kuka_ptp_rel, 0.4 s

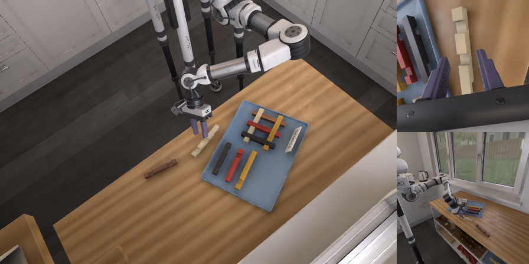R joints -4 104 95 130 115 81 -55, 525 -384 55, 46 -28 -84, -88 -31 -37, 38. Torso joints 634. Base. Camera 1024 -606 1092, -43 19 -88, 60 79 -13

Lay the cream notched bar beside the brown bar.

PTP_REL {A1 -15.24, A2 -7.92, A3 -1.59, A4 5.47, A5 3.86, A6 -15.44, A7 6.21}
